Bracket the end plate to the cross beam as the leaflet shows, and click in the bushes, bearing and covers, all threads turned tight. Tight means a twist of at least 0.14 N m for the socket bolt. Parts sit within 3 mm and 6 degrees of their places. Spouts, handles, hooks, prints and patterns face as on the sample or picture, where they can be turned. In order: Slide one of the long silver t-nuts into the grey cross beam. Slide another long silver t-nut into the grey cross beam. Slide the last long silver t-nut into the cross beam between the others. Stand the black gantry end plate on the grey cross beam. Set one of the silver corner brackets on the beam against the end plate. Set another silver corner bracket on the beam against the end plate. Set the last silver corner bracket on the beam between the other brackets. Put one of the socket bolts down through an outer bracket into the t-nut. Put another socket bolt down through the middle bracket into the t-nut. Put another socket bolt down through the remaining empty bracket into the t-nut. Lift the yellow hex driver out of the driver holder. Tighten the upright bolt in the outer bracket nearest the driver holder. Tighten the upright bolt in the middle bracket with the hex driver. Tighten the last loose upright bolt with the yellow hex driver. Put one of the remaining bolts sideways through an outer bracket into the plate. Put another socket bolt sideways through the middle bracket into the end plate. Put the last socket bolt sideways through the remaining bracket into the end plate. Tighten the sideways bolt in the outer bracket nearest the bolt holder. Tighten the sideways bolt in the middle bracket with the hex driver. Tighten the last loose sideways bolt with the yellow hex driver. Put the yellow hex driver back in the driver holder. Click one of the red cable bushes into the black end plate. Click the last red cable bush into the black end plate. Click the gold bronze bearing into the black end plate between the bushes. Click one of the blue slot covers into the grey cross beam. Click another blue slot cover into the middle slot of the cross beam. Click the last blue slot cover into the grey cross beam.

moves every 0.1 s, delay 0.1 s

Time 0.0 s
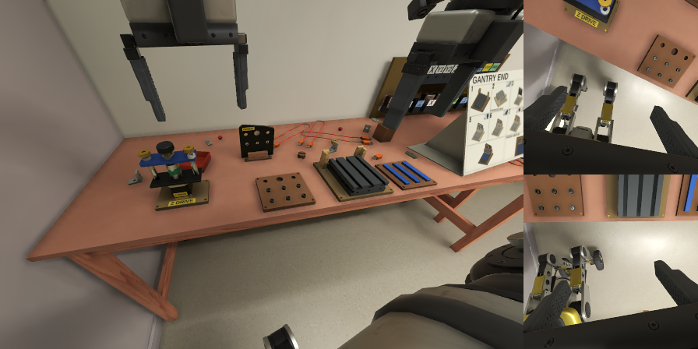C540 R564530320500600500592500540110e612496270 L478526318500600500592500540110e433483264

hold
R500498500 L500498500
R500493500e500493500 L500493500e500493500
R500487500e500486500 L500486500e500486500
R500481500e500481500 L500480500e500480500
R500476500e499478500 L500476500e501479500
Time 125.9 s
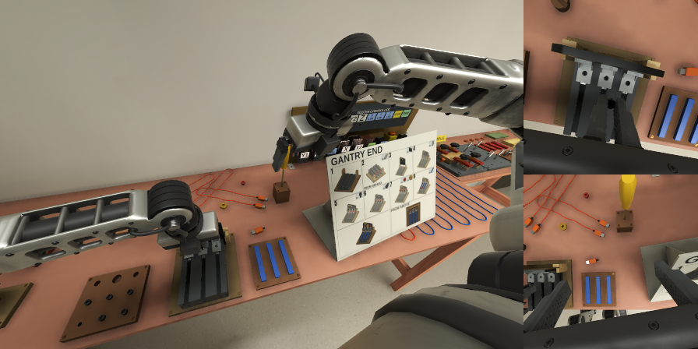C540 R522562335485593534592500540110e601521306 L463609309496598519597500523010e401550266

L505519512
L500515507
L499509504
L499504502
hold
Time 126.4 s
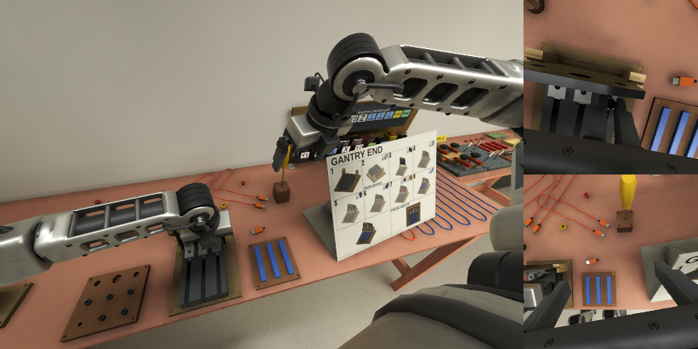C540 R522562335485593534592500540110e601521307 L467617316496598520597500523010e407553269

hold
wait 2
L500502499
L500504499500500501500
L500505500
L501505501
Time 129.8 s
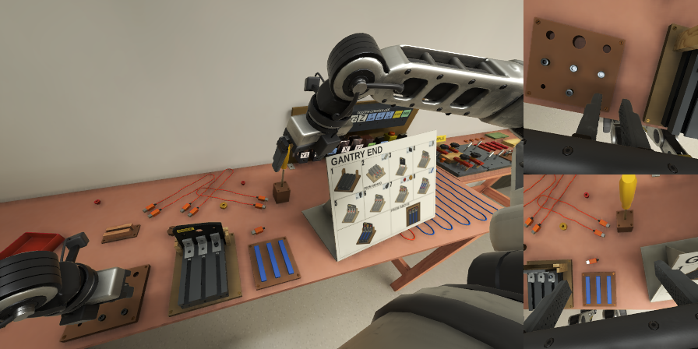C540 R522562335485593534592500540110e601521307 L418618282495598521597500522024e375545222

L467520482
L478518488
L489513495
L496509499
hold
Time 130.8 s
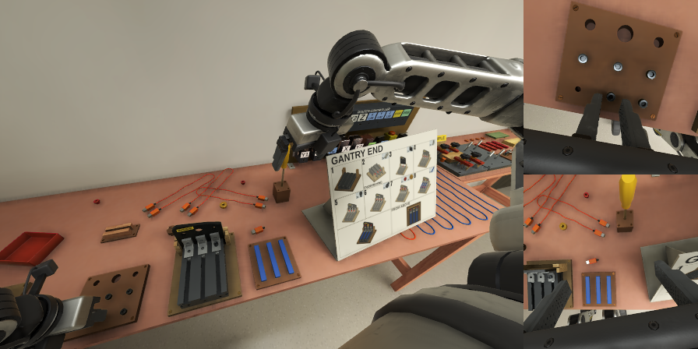C540 R522560335485593534592500540110e601520307 L405627275495598521597500523024e374543207

L500510503
L500510502
L499507502
hold
L500501500
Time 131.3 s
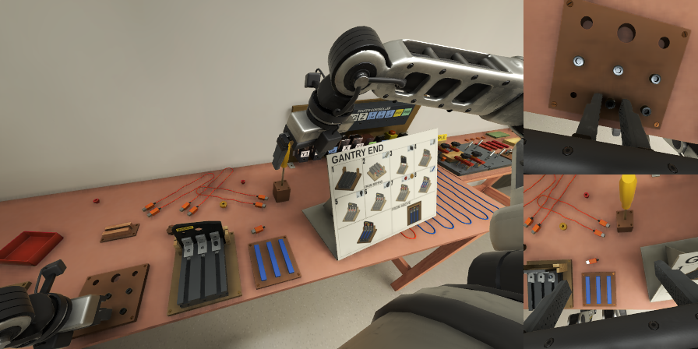C540 R522560335485593534592500540110e601521307 L405631277495598520597500523024e374546210

hold
L500500500500500500485
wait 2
L500500500
hold
L500500500500500500497
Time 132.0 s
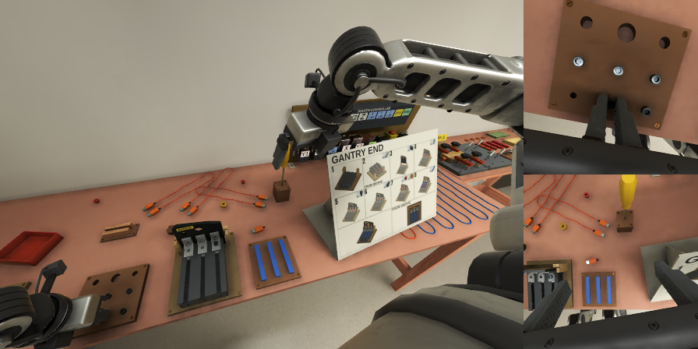C540 R522560335485593534592500540110e601521307 L405632276495598520597500523011e374546210

hold
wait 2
L500500500
L500498500
L500495500
L500491500
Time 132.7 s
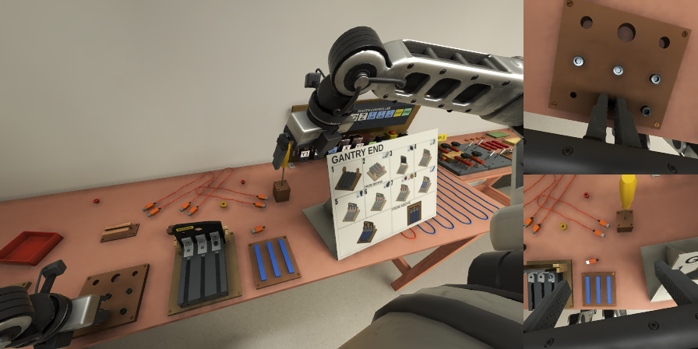C540 R522560335485593534592500540110e601521307 L405631276495598520597500523010e374546210

L503486502
L508482504
L517478510
L527476515
L538476521
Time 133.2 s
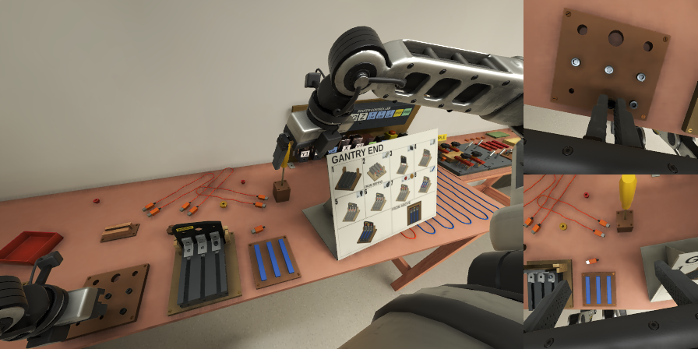C540 R522560335485593534592500540110e601521307 L409623278495598520597500523010e374544211

L545476525
L548477528e511501555
L548479529
L548482530
L548485531
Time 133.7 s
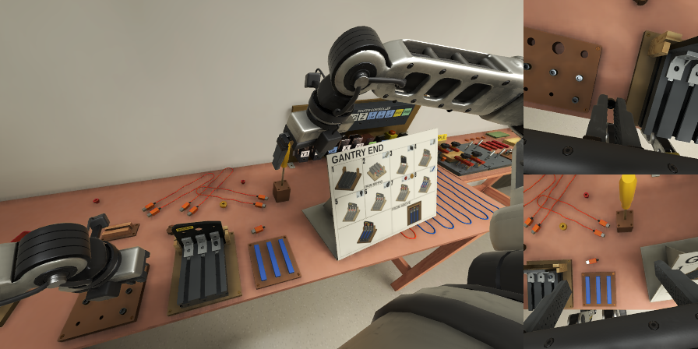C540 R522560335485593534592500540110e601521307 L432611291495598520597501522010e379546236

L546492532
L543500532
L534508528
L524515523
L512519517
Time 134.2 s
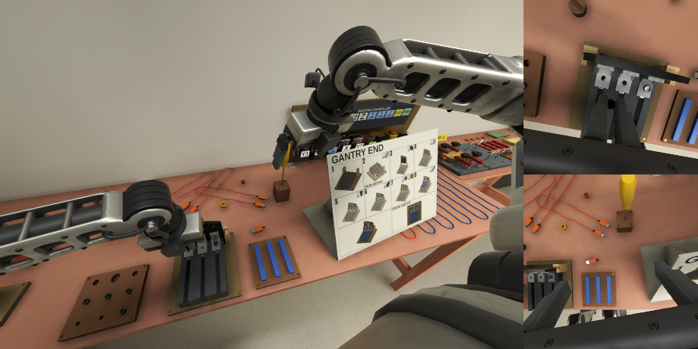C540 R522560335485593534592500540110e601521307 L455608308495598519597501523010e395548261

L503518512
L499513506
L499508503
L499504502
hold
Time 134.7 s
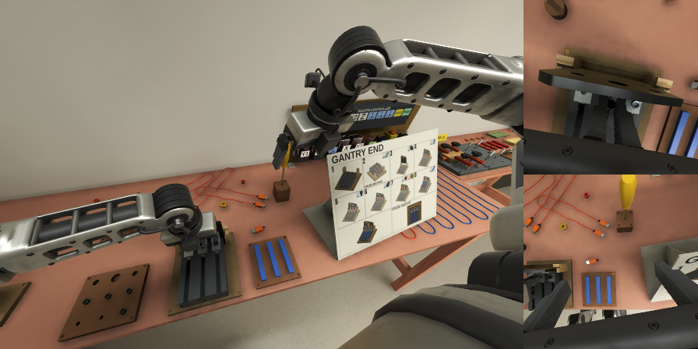C540 R522560335485593534592500540110e601521307 L458616313495598520597500523010e400552264

L500500500
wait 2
L500501500
L499502499
L499504499
L499505499
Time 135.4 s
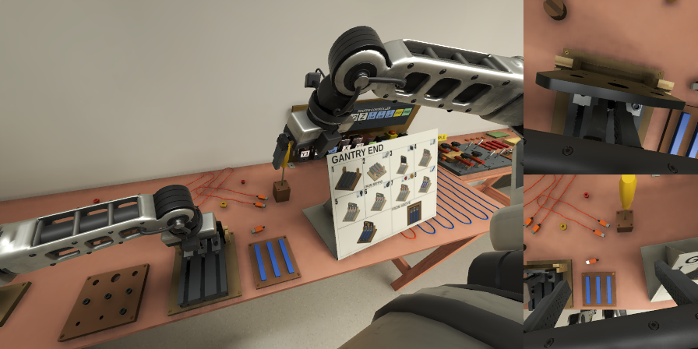C540 R522560335485593534592500540110e601521307 L458616313495598520597500522010e400552264

L500505500
L500504500
L501502500
L501501500
L501502500
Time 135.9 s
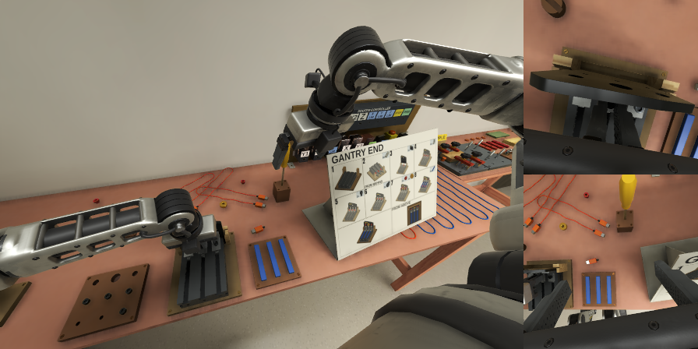C540 R522560335485593534592500540110e601521307 L458619313495598520597500522010e400553264

L500503500
hold
L500502500
hold
L500501500
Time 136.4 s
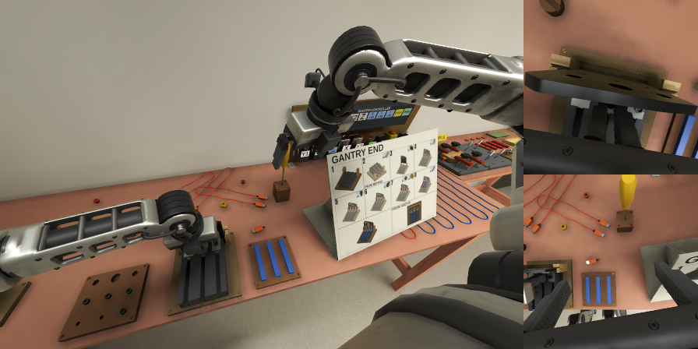C540 R522560335485593534592500540110e601521307 L458620313495598520597500522010e401554264

hold
hold
L500500500501500500508
hold
hold
hold
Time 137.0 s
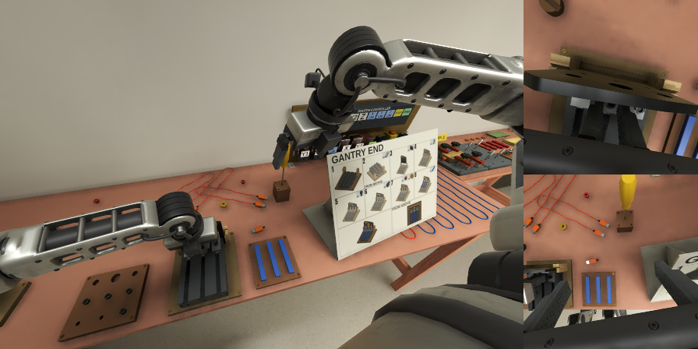C540 R522560335485593534592500540110e601521307 L458620313495598521597500522018e401554264

L500499500
L500497500
L499491497
L498485494
L492481487
L484479478
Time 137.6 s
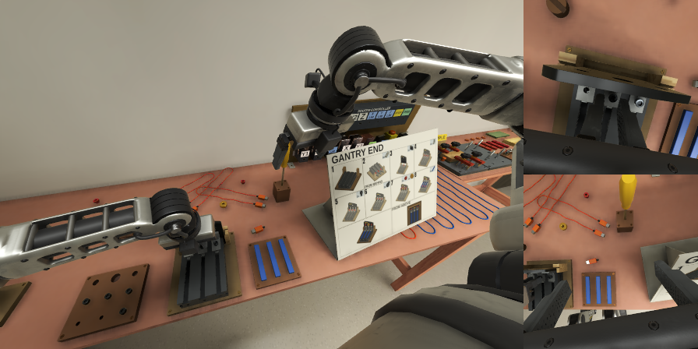C540 R522560335485593534592500540110e601521307 L457615311495598521597500522018e399552263

L473483469499500500506
L464492462
L457503459
L454512460
L454519463
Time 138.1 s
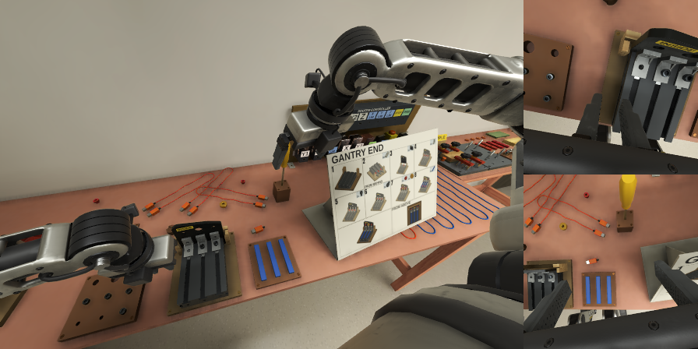C540 R522560335485593534592500540110e601521307 L439611293495598520597500522024e384547246

L454523467500500500500
L459524472
L468524479
L479520488
L489514495
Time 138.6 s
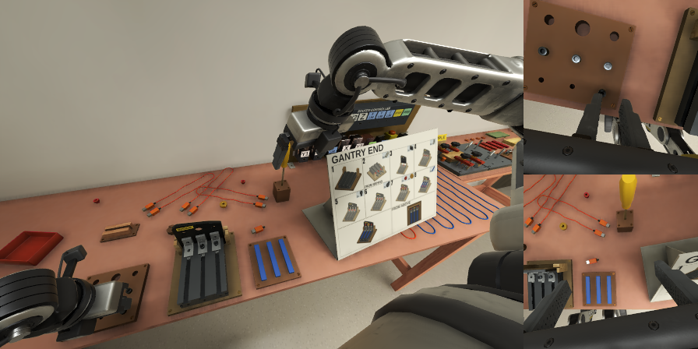C540 R522560335485593534592500540110e601521307 L419623279496598520597500522024e375547218

L496508499
hold
L500501501
hold
hold
L500503501
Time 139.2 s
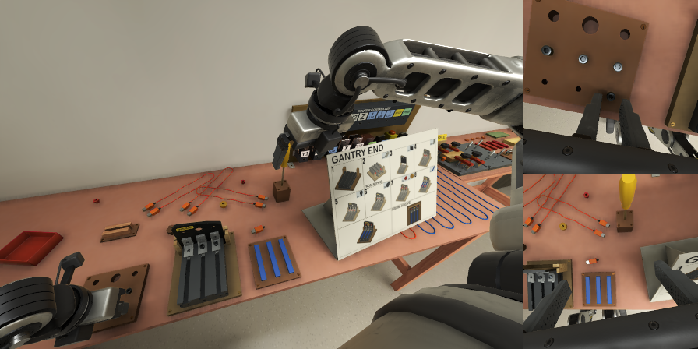C540 R522560335485593534592500540110e601521307 L417626278495598520597500522024e375547216

L500506501
L500510502
L500511503
L500510502
L499507501
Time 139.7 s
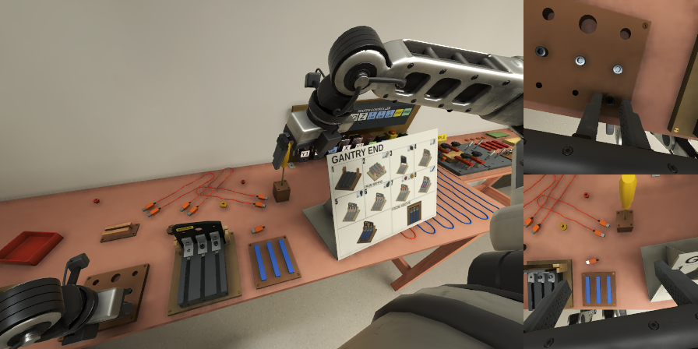C540 R522560335485593534592500540110e601521307 L417630279495598520597500522024e375549217

hold
L500501500
L501500500500500500485
hold
L500500500
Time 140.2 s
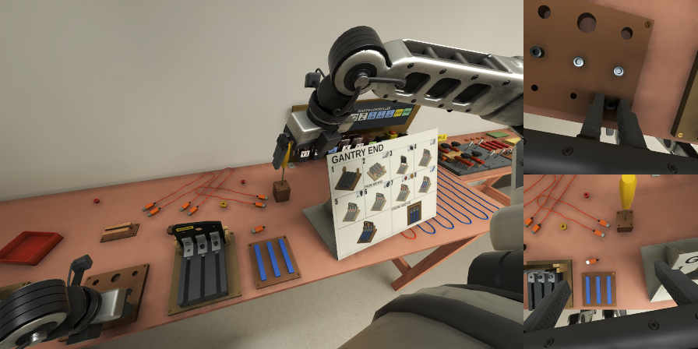C540 R522560335485593534592500540110e601521307 L417632279495598520597500523011e375550218

hold
L500500500500500500497
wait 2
R500500506498503500460 L500499500
R499500514496507500460 L500497500
R498501526491513501460 L499494500
R496502536488519501475 L500490501
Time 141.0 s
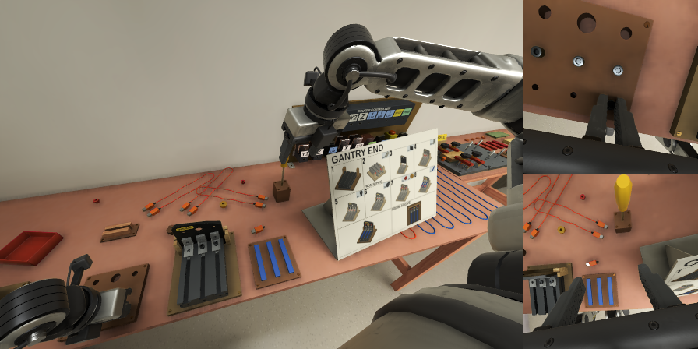C540 R522560339487594531594502533069e599520308 L417631279495598520597500522011e375550218

R496503547485525500500 L504485504
R496505553484527499500 L509480507
R498507553486526498500 L518475515
R500509549488524497500 L528472523e505495536
R501511539491518497500e465498514 L537471531
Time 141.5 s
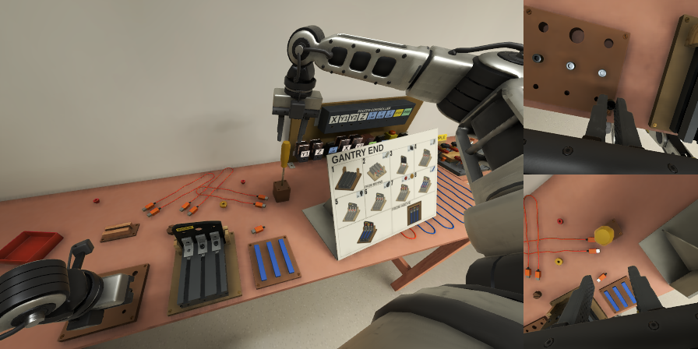C540 R520562365497600508599504487046e583518319 L422620284495598520597500523011e375548221

R501512528494512498500 L542473535
R501510515498507499500 L543478537
R500509506 L541484537
L533495534
R500501500500500500500 L524507529
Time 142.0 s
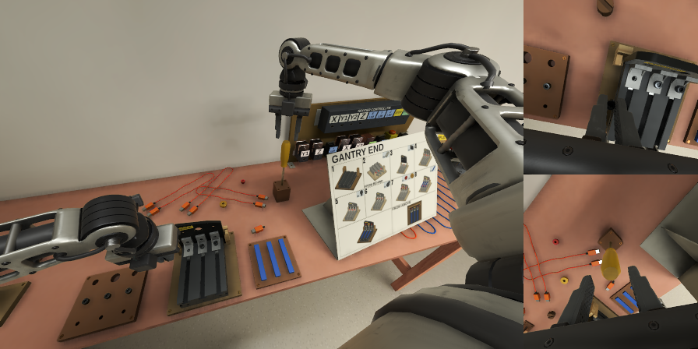C540 R520568375500600500596500471046e571519324 L444609303495598520597500522011e385546249

L512515521
L504517514
L500514508
L499509504
hold
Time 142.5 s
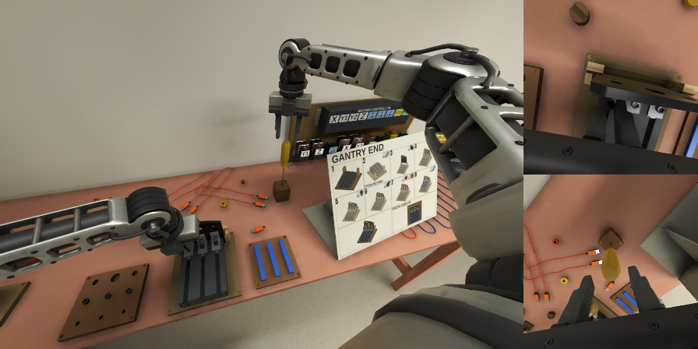C540 R520568375500600500596500471046e571519324 L449615311495598520597500523011e393550258

L500501501
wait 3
L500501499
L500503499
L500505500
L500505500
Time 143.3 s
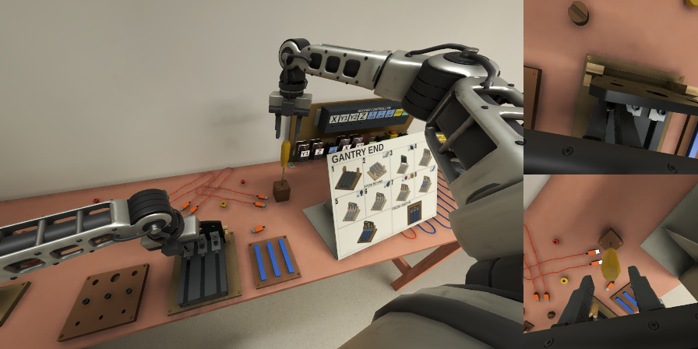C540 R520568375500600500596500471046e571519324 L449617311495598520597500522011e394551258

L500505500
L500505500
L500505500
L500504500
hold
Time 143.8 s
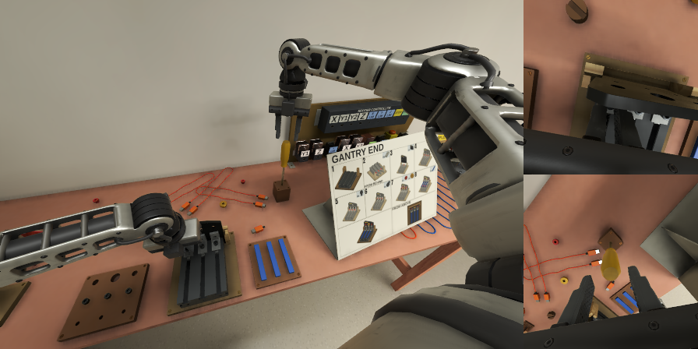C540 R520568375500600500596500471046e571519324 L449619311495598520597500522011e394552258

L500501500
hold
hold
R500502501 L500501500500500500507
R500505500 L500500500
R500511500 L500498500
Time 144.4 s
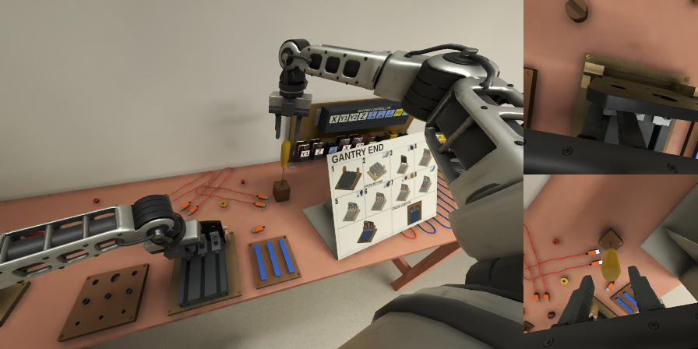C540 R520568375500600500596500471046e571519324 L449620311495598520597500522018e394552258

R500517500 L500494499
R501523500 L500488497500499499500
R500525500 L500483495500496498500
R500526499 L500481493500489496500
R500524500 L499481492500481493500
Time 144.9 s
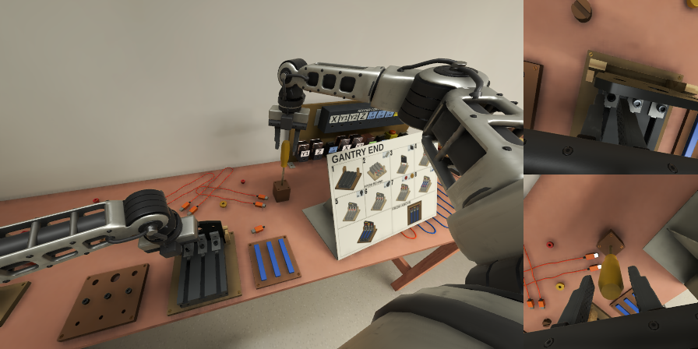C540 R520579375500600500596500471046e572523324 L449614310496598520596498527018e393551257

R500519500 L497484491501473490500
R500513500 L496488490501467488500
R500507500 L495491489501464487500
R500504500500500500460 L495491489501463486500
R500502500500500500460 L495491490500463486500
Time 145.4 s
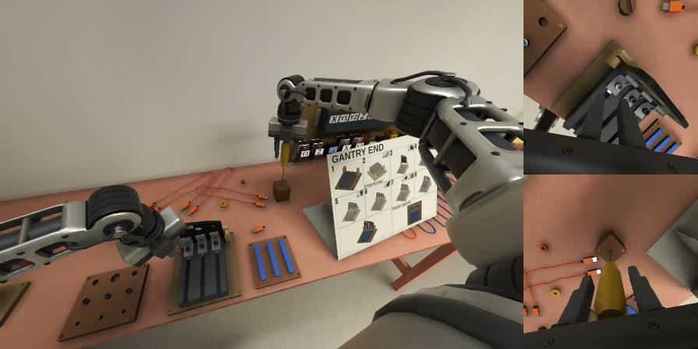C540 R520586375500600500596500471046e572527325 L447607304505597522565480573018e387551250

R500501500500500500460 L494493492500463486500
R500500500500500500490 L492495495499463486500
R500500500500500500490 L489496497498463485500
R500500500500500500490 L488497499497463484500
L487499501497463484500
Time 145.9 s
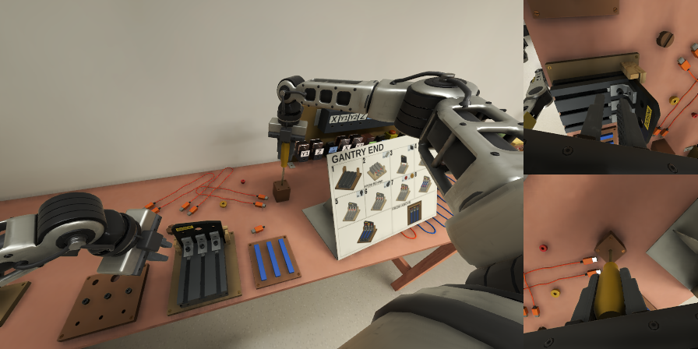C540 R520587375500600500596500471025e572527325 L442604301514595527497473596018e382554239

L486499502496464484500
L485499502495465484500
L485499502494465484500e495499483
L486500502493465483500e496500484
L489500503493465483500e497501487
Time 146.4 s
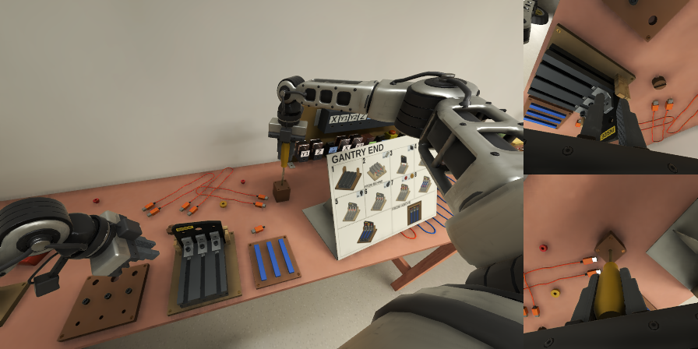C540 R521587375500600500596500471025e572527325 L435603302523592530433493574018e379556229

L491500504492465483500
L493500506491465482500
L496501508490466482500
L498501509489467482500
L499501509489467482500
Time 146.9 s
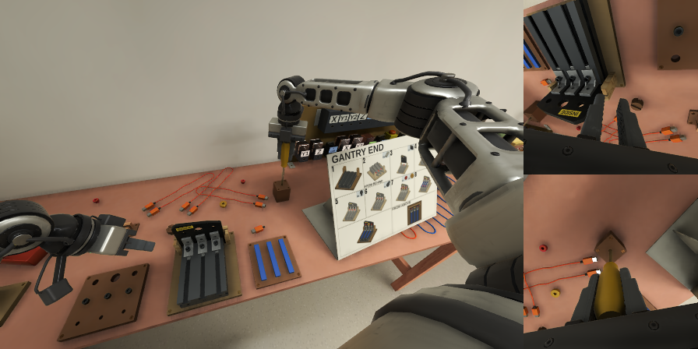C540 R521587375500600500596500471025e572527325 L431603305533589533406529517018e378557224

L499501509489467482500
L498501509488467482500
L498501509487467481500
L498501509486468481500
L498501509486469480500
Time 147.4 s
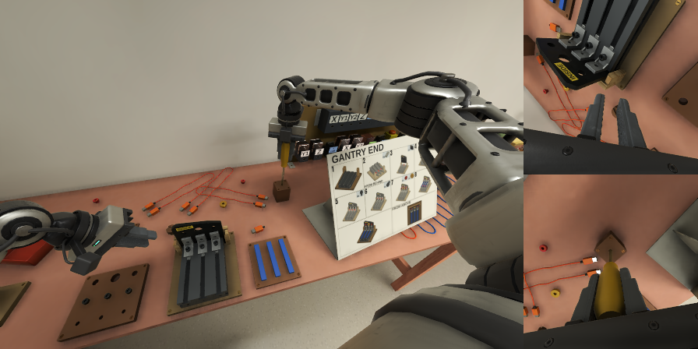C540 R520587375500600500596500471025e572527325 L430604310542584535430554454018e380561224

L498500509485469480500
L498501509484469481500
L499501509484470481500e502502503
L499500509483471480500e502502503
L498500509482471480500e502503504
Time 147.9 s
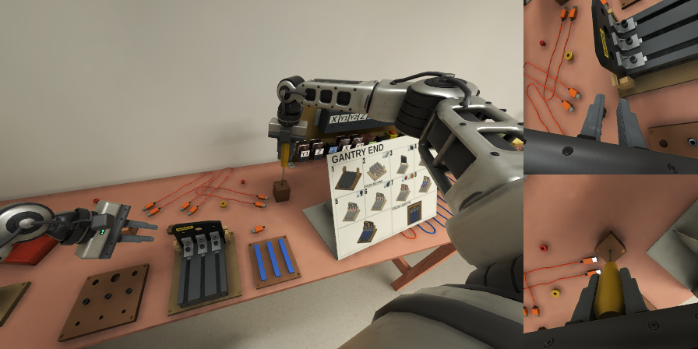C540 R520587375500600500596500471025e572527325 L429605315550578538489549414018e381564225

L498501509481471480500e503504504
L498501509482472480500e503504503
L498501508483475481500
L498501507486479484500
L499500505490485489500
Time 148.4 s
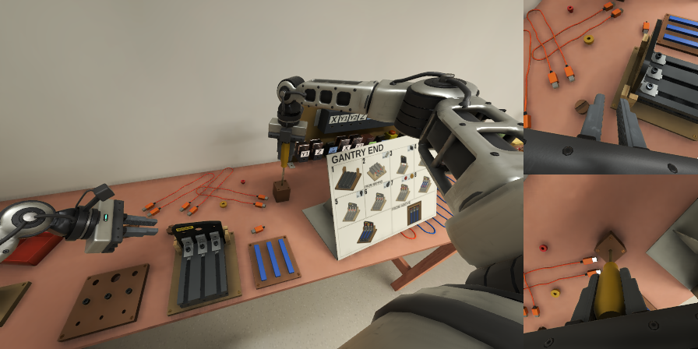C540 R520587375500600500596500471025e572527325 L428605320558571540546512412018e383566227

L499500503494490493500
L499500502497495497500
hold
hold
hold
R500496500
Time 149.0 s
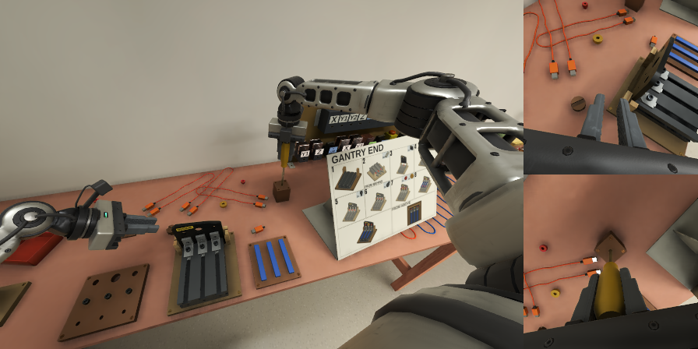C540 R520587375500600500596500471025e572527325 L428605321559570541557500418018e383566227

R500492500
R500483500
R500476500
R499470500
R499468499
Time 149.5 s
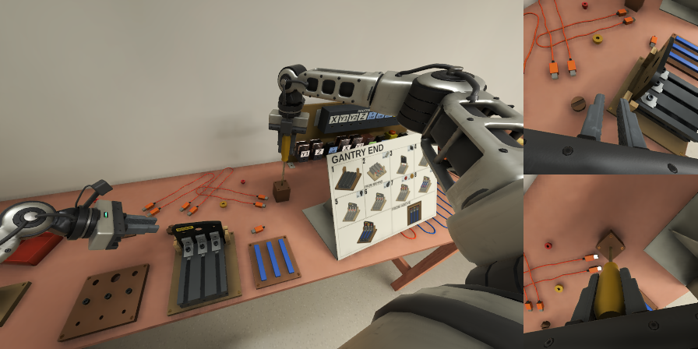C540 R521579375500600500596500471025e572525324 L428605321559570541557501418018e383566227

R496468495500497500500
R492471489500494500500
R483477477499488501500
R477482467500482501500e500489498
R471489458500479500500e498489498
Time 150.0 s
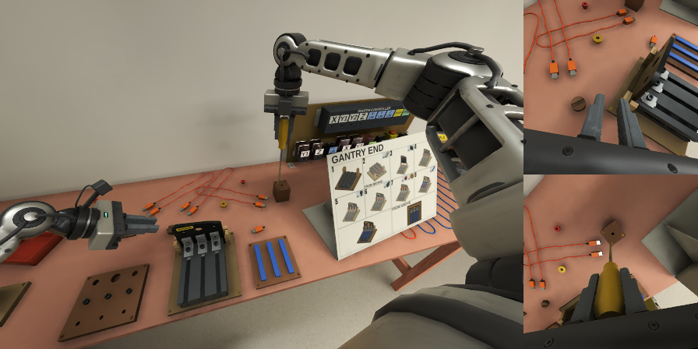C540 R515564368500600500599500484025e572519324 L428605321559570541557501418018e383566227

R468493453499479500500
R466496450499482500500
R467498449500485500500
R467500449500487500500
R467500449499488500500
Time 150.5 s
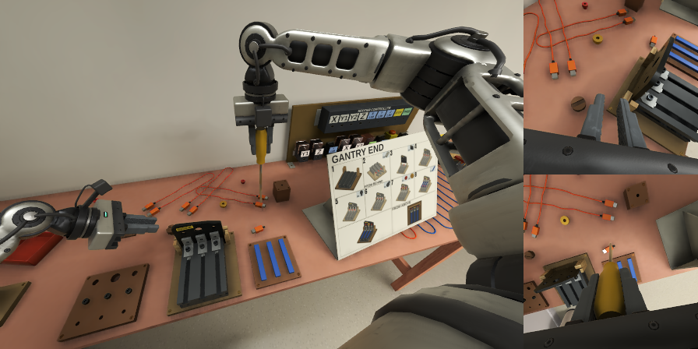C540 R498561342500600501598500517025e568514324 L428605321559570541557501418018e383566227

R465501452499487500500
R463501456499484501500e467492502
R459501463499478501500
R458502472500474500500
R462506482500475500500
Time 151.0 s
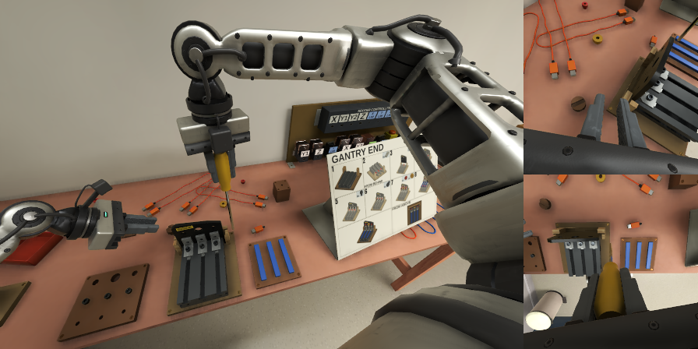C540 R478562320500600500588500548025e552511325 L428605321559570541557501418018e383566227

R471511490500480501500
R484513496500488501500
R494514499500495500500
R499511500
R500507500
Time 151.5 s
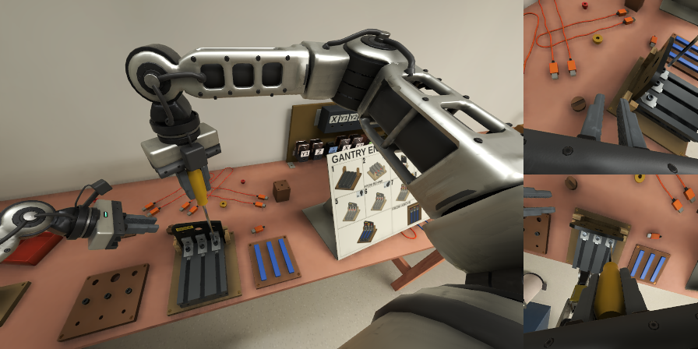C540 R467568316500600500573500569025e539514325 L428605321559570541557501418018e383566227

R500503500
hold
hold
R500501501
R500503501
R500504501
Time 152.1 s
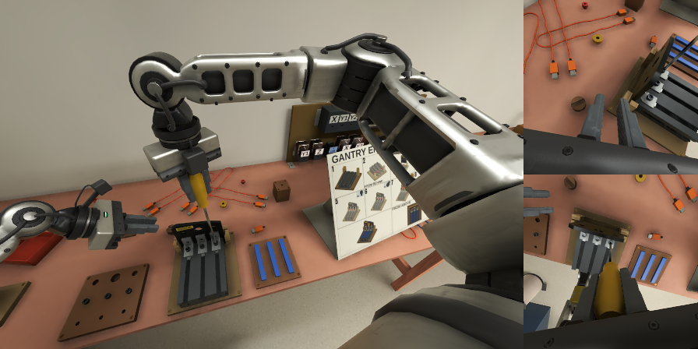C540 R467569316500600500573500568025e539515326 L428605321559570541557501418018e383566227

R500504501
R500505500
R500506500500502500500
R500504500500514500500
R500503500500528500500
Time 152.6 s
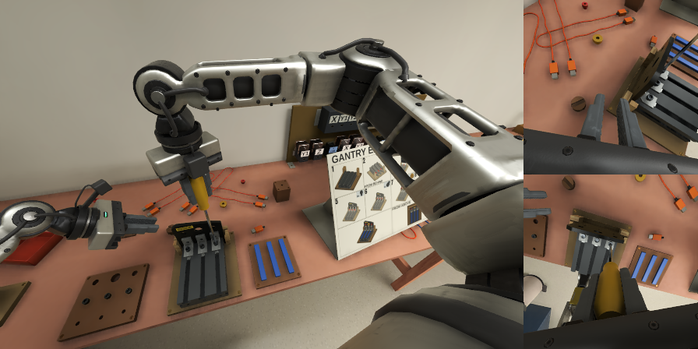C540 R467571316500600500575500566025e538517326 L428605321559570541557501418018e383566227

R500503500500535500500 L500500500
R501503500500536500500e501494499
R501503500500536500500
R500503501500536500500
R500503501500536500500
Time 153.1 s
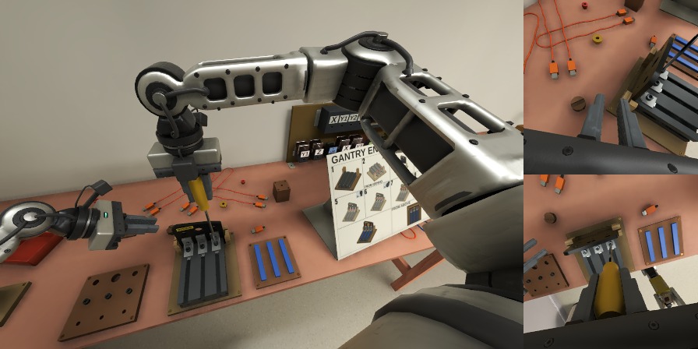C540 R467572316500600500600500509025e539515326 L428605321559570541557501418018e383566227

R500503500501533500500
R500503500501521500500
hold
hold
hold
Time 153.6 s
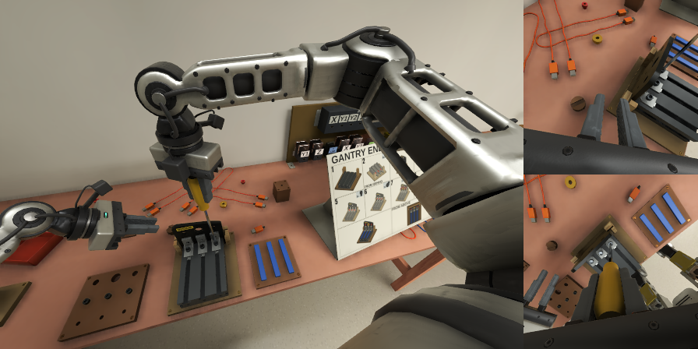C540 R467572316500600500596500471025e539513325 L428605321559570541557501418018e383566227

R500502502
R499502504
R499501505
R499501505
hold
hold
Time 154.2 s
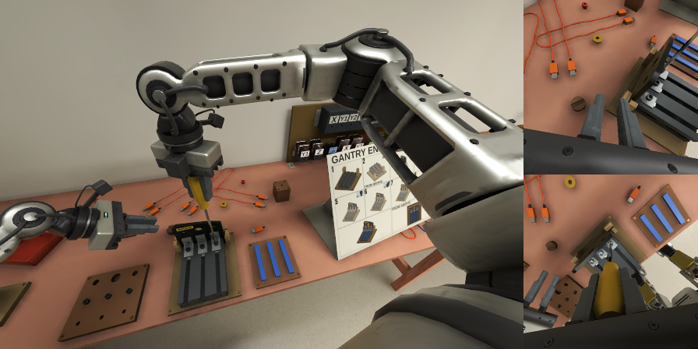C540 R467572317500600498596499472025e539514325 L428605321559570541557501418018e383566227

hold
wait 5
R500501502502523500500e500493498
R500501502502547500500
R500501502502556500500
R500501502503556499500
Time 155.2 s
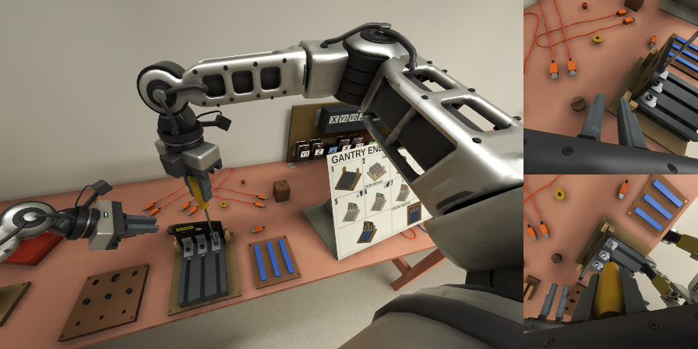C540 R467572317500600498581499442025e539512325 L428605321559570541557501418018e383566227

R499501501503556499500e498487495
R500501501503557499500
R500501502502557500500
R500501502502556500500
R499501502502556499500
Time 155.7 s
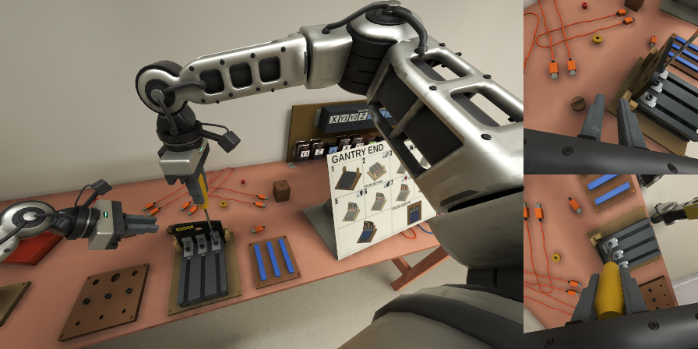C540 R467572317500600498491498400025e538507323 L428605321559570541557501418018e383566227

R499501501503557499500e497485493
R499501501503557499500
R500501502503556500500
R500501502502556500500
R499501502502556499500e496484491
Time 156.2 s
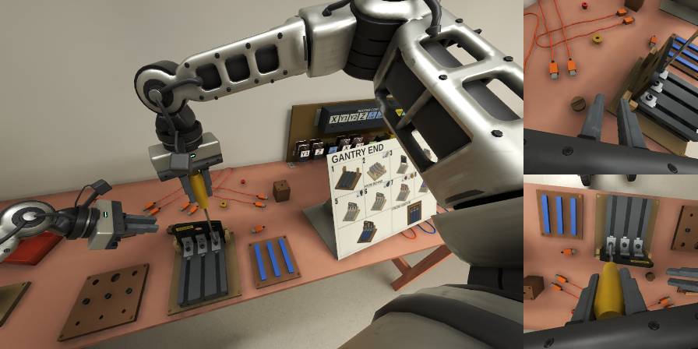C540 R467572317500600498410499457025e537501321 L428605321559570541557501418018e383566227

R499501502502556499500
R499501502503557499500
R499501502503557499500
R499501502502552500500
R499499502502533500500
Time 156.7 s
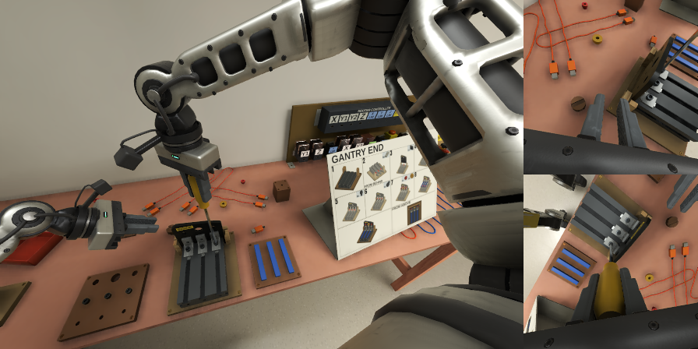C540 R467572317500600498417501556025e535494316 L428605321559570541557501418018e383566227

R499496502
R500494502502502500500
R500493502502496500500
R500496501502475501500
R500499498500453501500
